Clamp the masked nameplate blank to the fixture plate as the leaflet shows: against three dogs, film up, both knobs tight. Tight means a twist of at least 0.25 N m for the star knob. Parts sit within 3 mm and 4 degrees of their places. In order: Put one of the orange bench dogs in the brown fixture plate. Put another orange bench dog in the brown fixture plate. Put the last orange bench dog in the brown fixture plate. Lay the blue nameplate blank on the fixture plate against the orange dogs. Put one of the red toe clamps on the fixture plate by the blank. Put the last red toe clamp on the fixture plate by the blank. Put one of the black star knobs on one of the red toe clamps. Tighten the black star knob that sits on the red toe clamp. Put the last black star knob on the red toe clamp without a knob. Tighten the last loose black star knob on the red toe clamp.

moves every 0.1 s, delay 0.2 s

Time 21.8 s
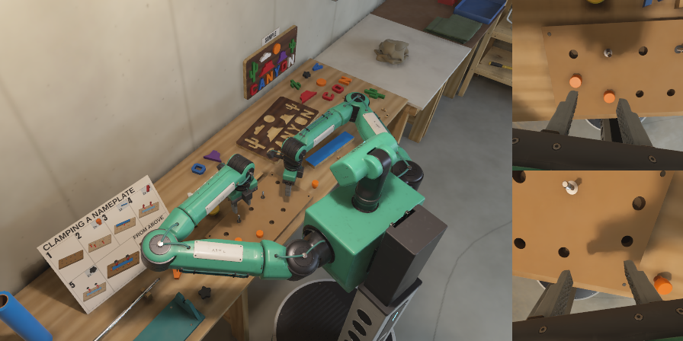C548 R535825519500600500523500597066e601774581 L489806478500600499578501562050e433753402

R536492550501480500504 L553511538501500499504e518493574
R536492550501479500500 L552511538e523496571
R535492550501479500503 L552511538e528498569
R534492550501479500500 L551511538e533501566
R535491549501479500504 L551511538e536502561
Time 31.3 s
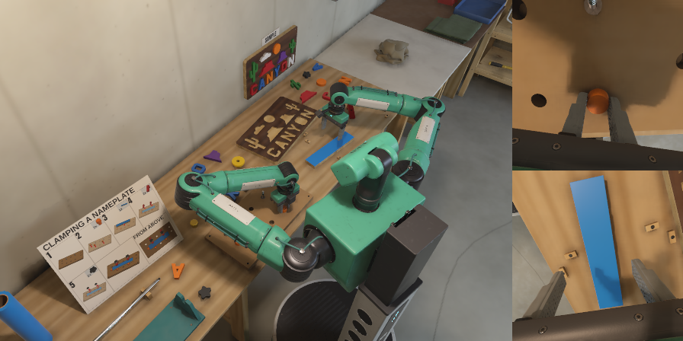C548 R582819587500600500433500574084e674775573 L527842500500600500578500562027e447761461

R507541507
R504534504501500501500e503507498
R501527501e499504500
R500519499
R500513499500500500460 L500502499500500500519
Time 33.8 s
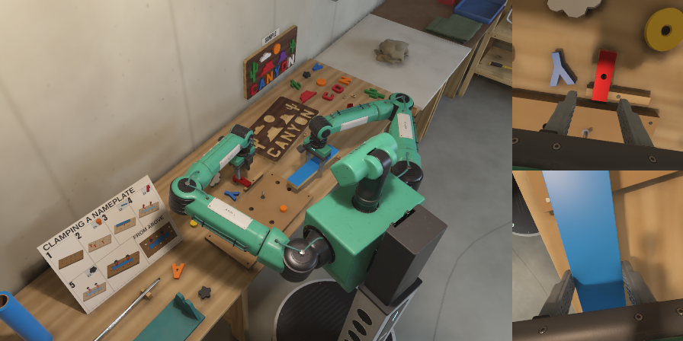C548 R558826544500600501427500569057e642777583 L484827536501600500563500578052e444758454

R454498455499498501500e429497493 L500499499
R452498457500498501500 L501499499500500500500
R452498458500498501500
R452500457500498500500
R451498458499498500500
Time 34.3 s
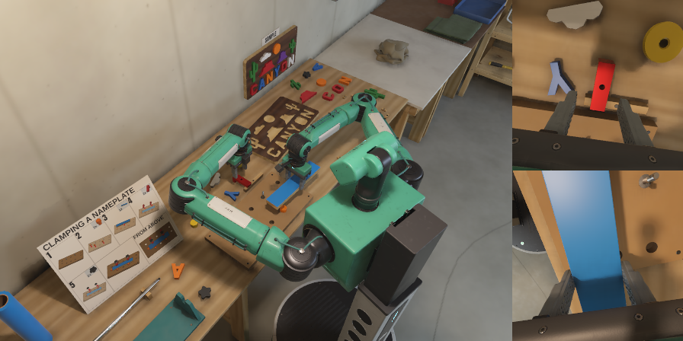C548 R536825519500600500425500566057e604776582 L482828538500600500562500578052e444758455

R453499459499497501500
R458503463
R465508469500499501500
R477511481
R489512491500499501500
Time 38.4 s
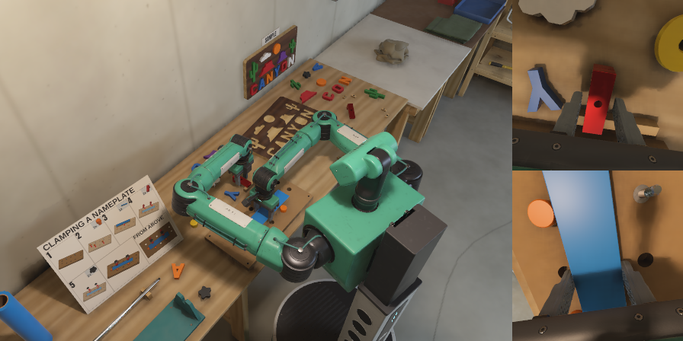C548 R507841494499600500421499562057e568784564 L483843539500600500562500578028e445766458

hold
R501501498499500500521
hold
hold
hold
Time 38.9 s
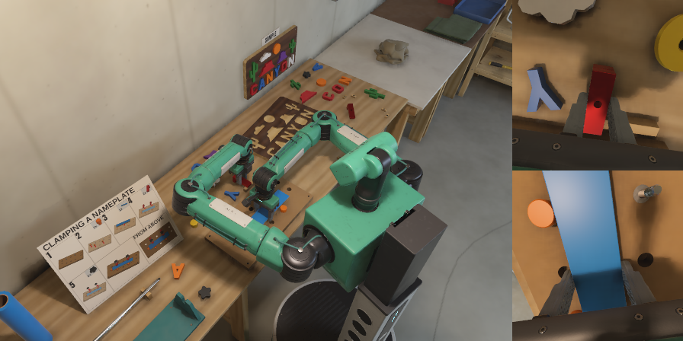C548 R507841494499600500421499562061e568784564 L484843539500600500562500578025e445766458

R501497500
R501490500
R502481502
R507472509500503500503
R514469518500508500497
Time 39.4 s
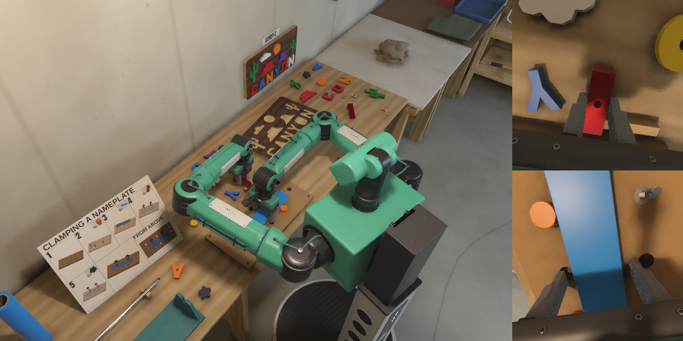C548 R507840494499600499421500562078e569784564 L483843539500600500562500578025e445766458

R524477532500514500500
R532488544500519499500
R537495552500522499500
R538498553500522499496 L501498500
R538499553500523499500e564499522 L501490500
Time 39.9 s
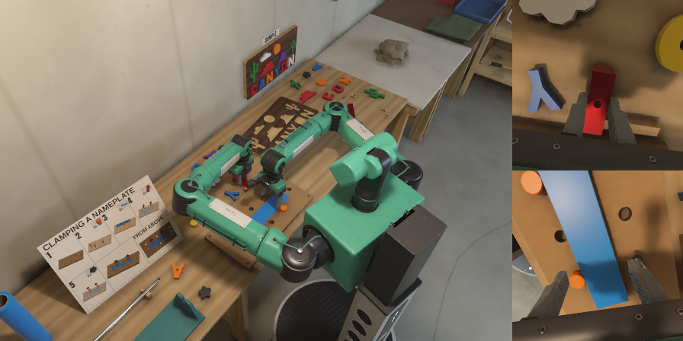C548 R515829507499600499434500575075e582778573 L483843539500600500562500578025e445766458

R538499553500523499500e563498516 L501478499
R538499553500523499500e564498512 L501463495
R539500553500523499497 L500453489
R538499553501523499507 L500459475
R538498553501523499500 L499471459
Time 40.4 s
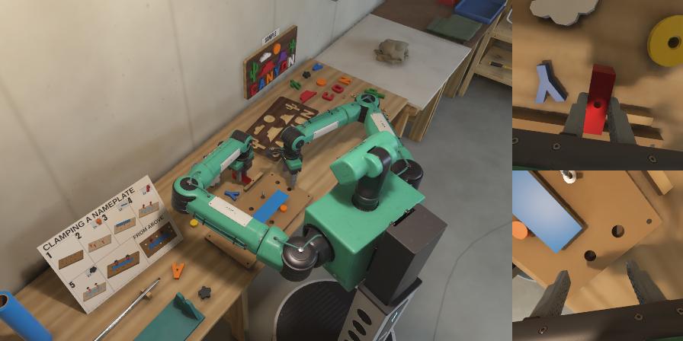C548 R533828532499600499467501594071e616778584 L484838539500600500562500578025e445761457

R537499552500523499500 L498485444e482491455
R537499553500523499496 L497493435500500499500e481495447
R537499554501523499500 L498497431e483499444
R537498553501523499497 L498499432e486501443
R538499553500523500500 L498503438
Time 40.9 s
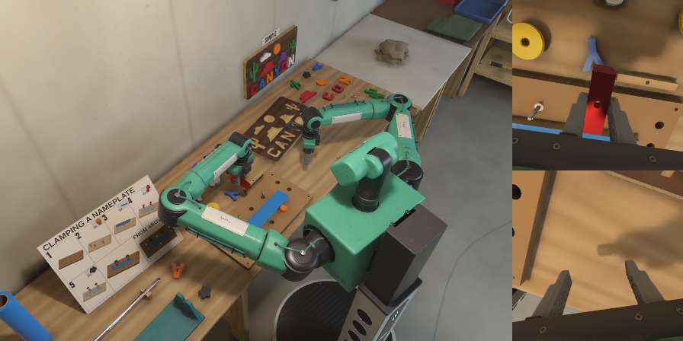C548 R555828564499600498513502599066e647778582 L483822517500600501562500578025e437754437

R538499553500522500500e532497489 L499508448
R538499554501523499500e527496489 L500512466
R538498554501523499496e523498490 L499512482
R538499554500523499500e518499492 L500508493
R538500553500523499500e514500493
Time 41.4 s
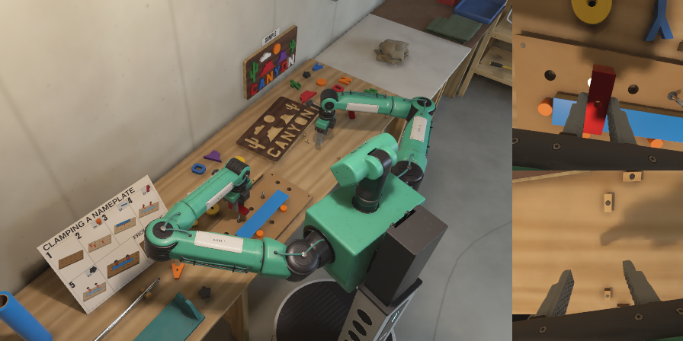C548 R575828592499600499552501585063e667777576 L482824488500600501562499578025e432756412

R537499552501523500500e510500495
R537498552501523500497e506499497
R538499553501523499500
R538499553501523499500
R537499553500523499500
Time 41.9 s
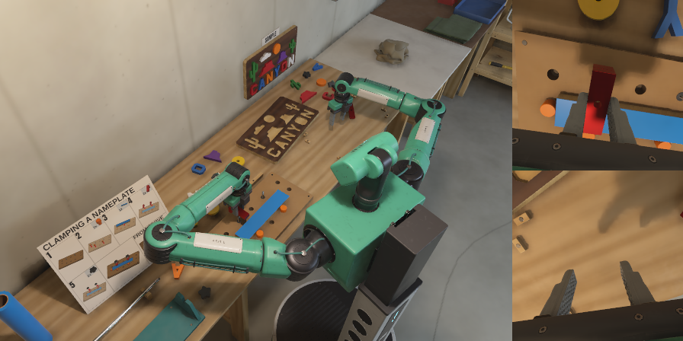C548 R595828621499600498583502556056e675777573 L482827487500600500562500578025e432757410

R536499552500522499497
R533502548501521500507
R528506540501518500500e483500508
R519508526501512499500e485498507
R509508514501506499500e489501504
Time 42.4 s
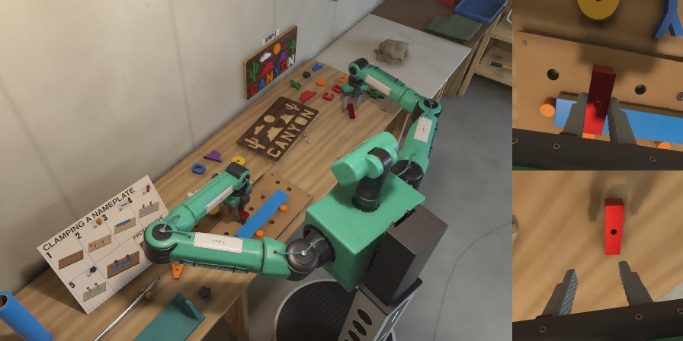C548 R614828649499600498598501518053e671777575 L482827487500600500562500578025e432757410

R502505505 L499499498
hold
R498498499501500500500
hold
hold
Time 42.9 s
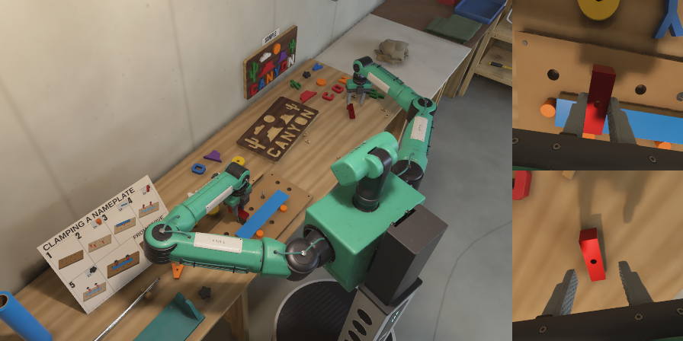C548 R620832657500600498600500506053e667778576 L482827487500600500562500578025e432757410

hold
R499498498
R498498497 L499499498
hold
hold
hold
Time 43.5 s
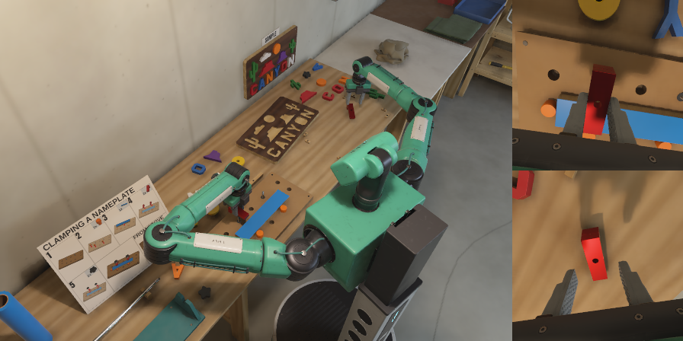C548 R619832657500600499600500506053e667777576 L482827487500600500562500578025e432757410

L501505499
L502511498
L502515498500500501500
L501516499
L501516499
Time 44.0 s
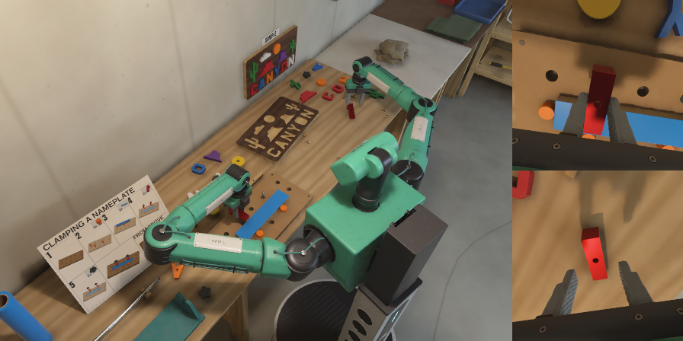C548 R619832657500600499600500506053e667778576 L483829487500600500562500578025e432758410

L500516499
L500512499
L500508498
L500504498
hold
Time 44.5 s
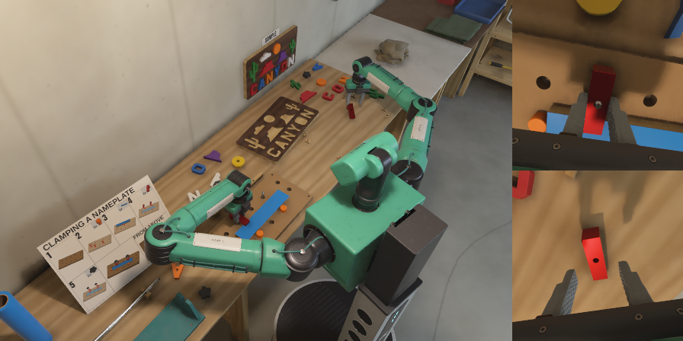C548 R619832657500600499600500506053e667778576 L483837487499600500562501578025e431762413

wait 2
L500503502
L499502504
R500498499 L500502500
L500503496
L501503491
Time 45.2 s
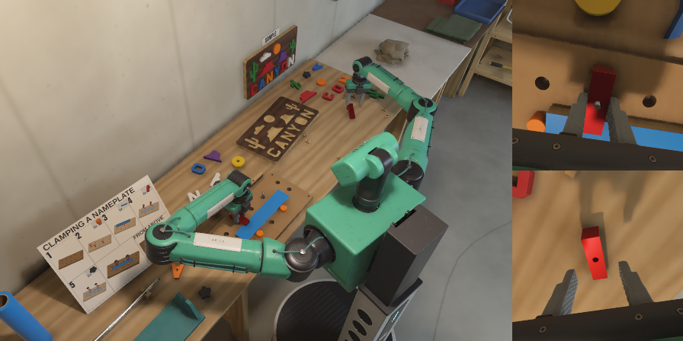C548 R619832656500600499600501506053e667778576 L483838487499600499562501578025e431763413

L502503489
L504503494e500499502
L506502499e500497509
L503502500
L499502499
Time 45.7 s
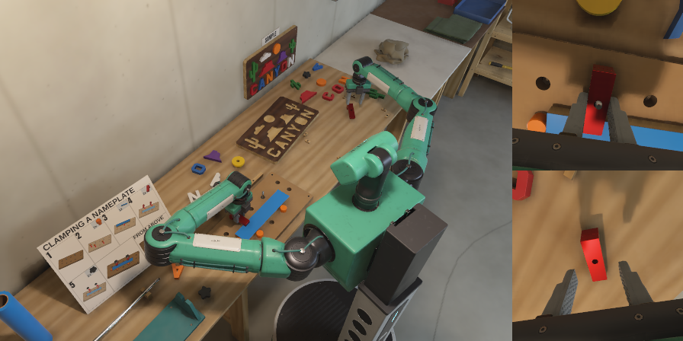C548 R619832657500600499600500506053e668777576 L483838487499600501562500578025e431763412

L494502498
L492502497
L496502498
L501502498
L502502498
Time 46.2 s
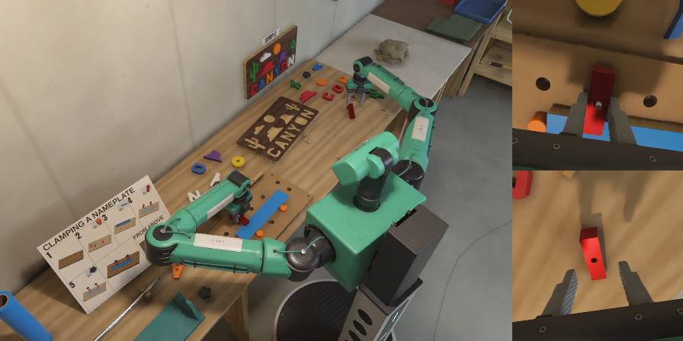C548 R620832657499600499600501506053e668777576 L483838487500600501562500578025e431763411

hold
hold
hold
R500502497506500500500
R499505496511500500500
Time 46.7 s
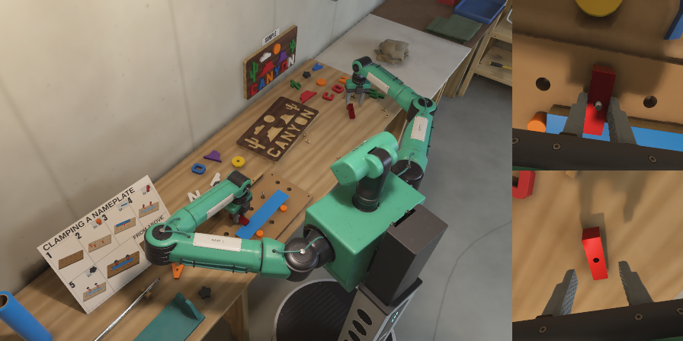C548 R619832657500600499600500506053e667777576 L483838487499600501562500578025e431762412

R500510495516500500500
R499513496518500501500
R499517498514500501500
R499520502507500500500
R499518503
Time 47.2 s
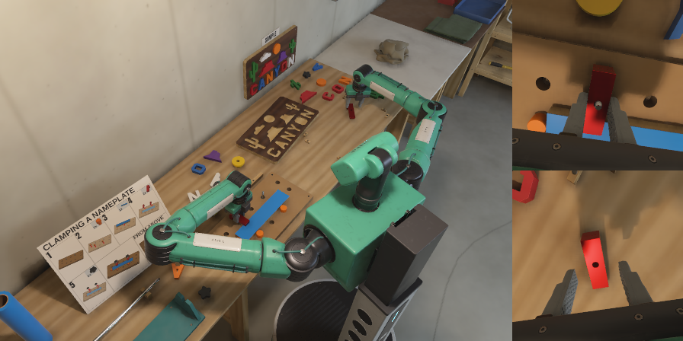C548 R619836655499598520600500506053e678779571 L483838487499600500562500578025e431762412

R499513502501500500460 L500502498500500499519
R500505501500500501460
R500501499500500500460
R500498499500500500468 L500499499
hold
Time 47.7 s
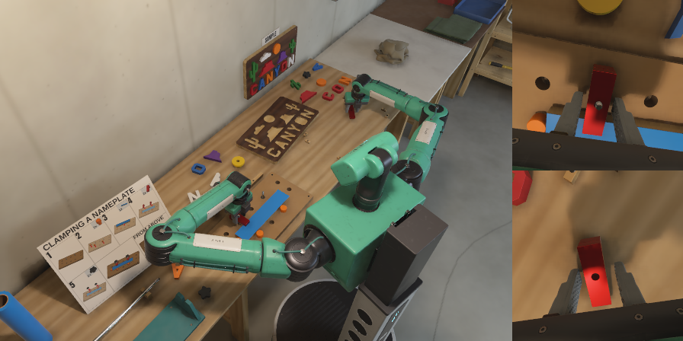C548 R619844657499597526600499506042e679781570 L483838486500600501562500579038e431763412

hold
R500497498 L500498499
R500490496 L499491498
R500479493 L498481496
R499464488 L492468488
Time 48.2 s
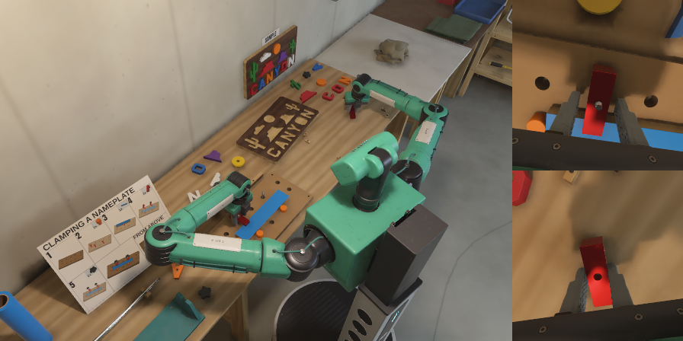C548 R619844657499597526600500506025e679781570 L483838486500600500562500578044e431763412

R496453482500499500500 L485460479e503485468
R488456473499497499500 L476458468
R477468464499495499500 L470460461499500500500
R467483457498493498500e498495502 L466462457
R460493452497492498500 L465463457
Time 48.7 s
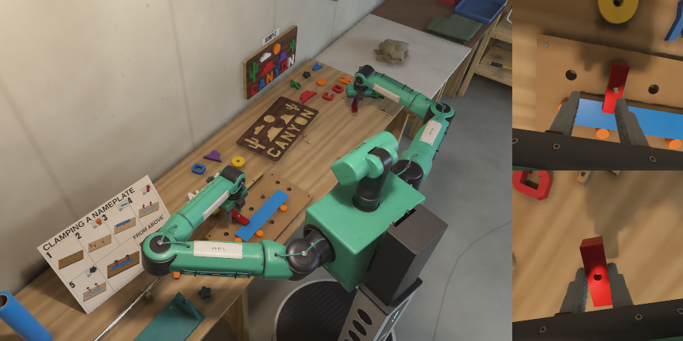C548 R617827650498597526600499508025e683777568 L477822479500600501562499578044e432757398

R456498449496491497500 L467464458
R456500449496491497500e486499510 L470467461
R456499449497491498500e482499512 L477474470499500500500
R457499449497491499500e479499513 L485483480
R457499449496491498500e475500514 L492491490
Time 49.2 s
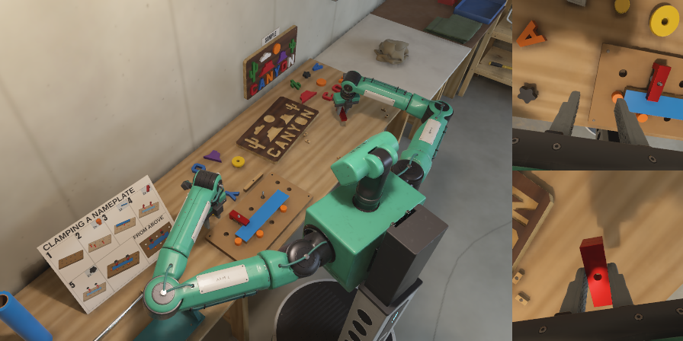C548 R597823625500598521597496522025e680776570 L460803458500600501562499578044e438761368

R456499449496491498500e470499516
R456499449497491499500e467500515
R457499449497491499500e464500516
R458498448497491499500e459499515
R457498448496491499500e455499515
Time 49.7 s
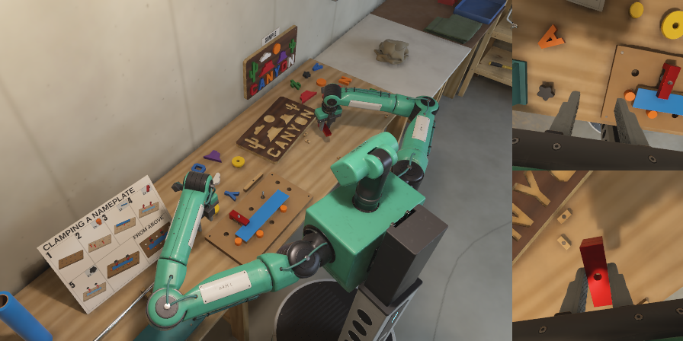C548 R574823599500599516592494538025e667775577 L455798453500600500562500578044e440763364

R457498449496491499500e452500513
R458499449497491499500e449499510
R458498450497491499500e447499507 Le500498501
R458498450497491499500e445500505
R458499449497491499500e441500501
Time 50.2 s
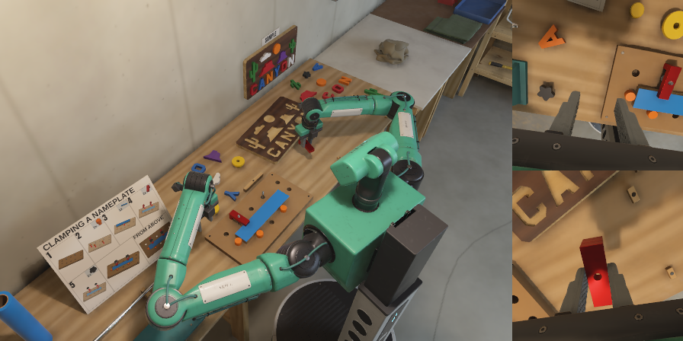C548 R551822572500599511585494553025e643775583 L455798453500600500562500578044e440763364

R458498449497491500500e442501498
R458498450497490500500e441502494
R459497450496490500500e442500490
R459499450496491500500e441502486
R460499451497492500500e444502483
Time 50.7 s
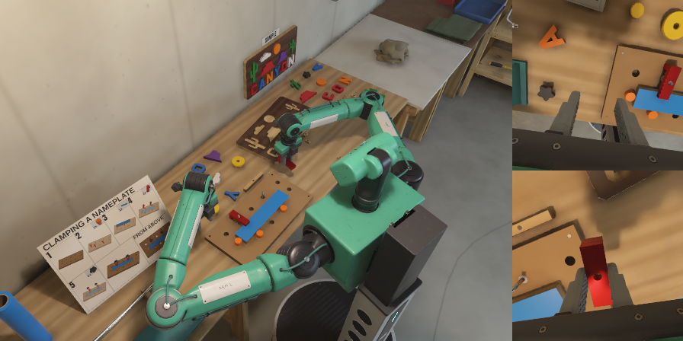C548 R528822546500600506575496566025e612775583 L455798453500600500562500578044e441763364

R464503456497492501500e450504482
R470508463498493501500e460505483
R481511476498496501500
R491511488499498500500
R498507496
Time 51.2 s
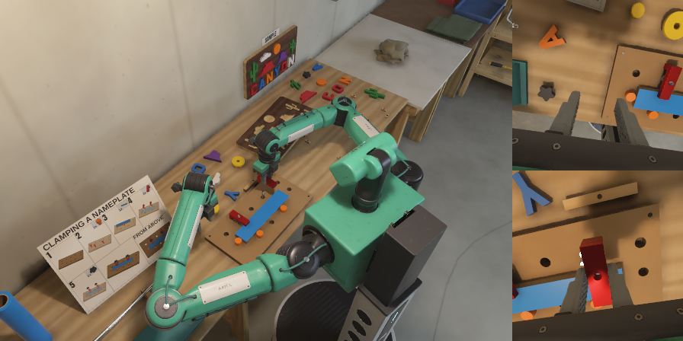C548 R508824522501600501564499577025e585776575 L455798453500600500562500578044e440763364

hold
R502499500500500501500
hold
hold
hold
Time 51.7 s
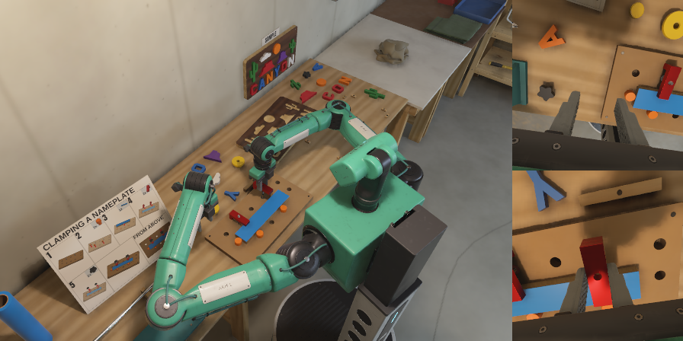C548 R505827519501600500562499578025e581778573 L455798453500600500562500578044e441763364

hold
R502499501 L502499500
R503499501 L503499501
R503499501
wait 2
R501500499
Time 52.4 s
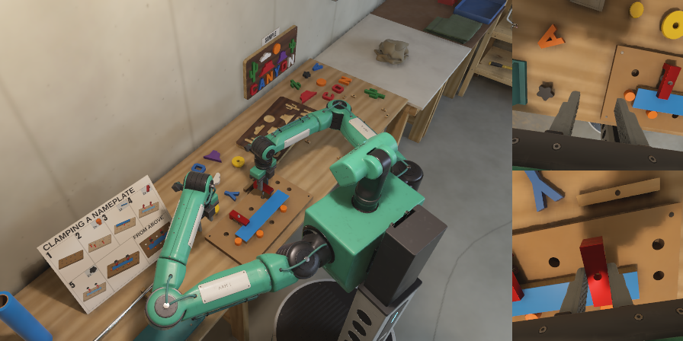C548 R506827519500600500562500578025e582778573 L456798453500600500562500578044e440763364

R502504498500499500500
R502509497500498500500
R502513497
R501515498
R501515499
R501515500
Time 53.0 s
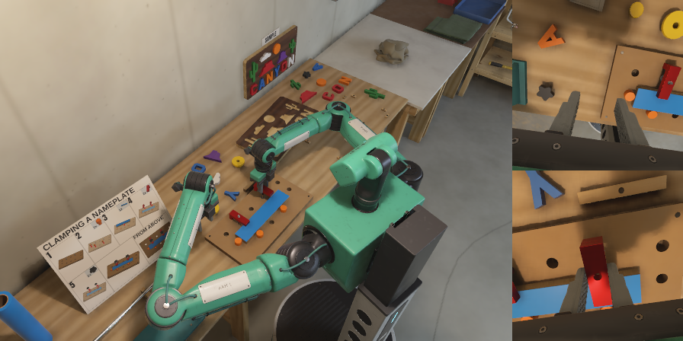C548 R506831518501600500561500579025e582780573 L456798453500600500562500578044e440763364

R502512500
R502508500
hold
hold
hold
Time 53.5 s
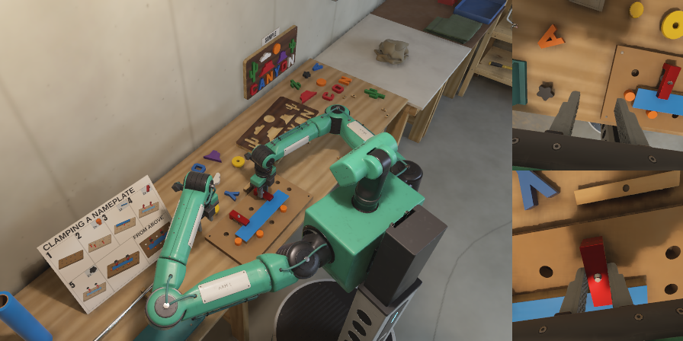C548 R506837518500600500561500579025e582784573 L456798453500600500562500578044e440763364

R501503503
R501504506
R501504502
R502504497
R502503493
R503503490
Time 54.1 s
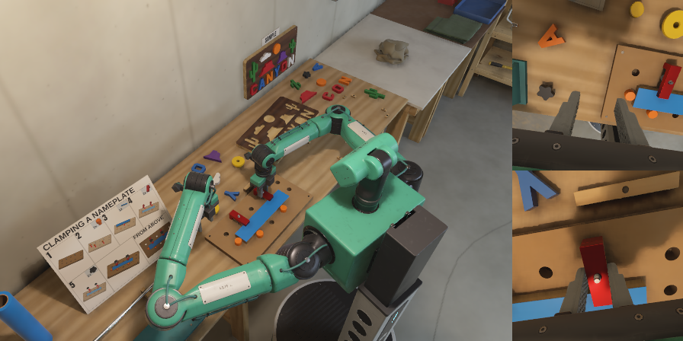C548 R506837519500600500561500579025e582784573 L456798453500600500562500578044e440763364

R506503496
R508503500
R505503501
R500503500
R496504499
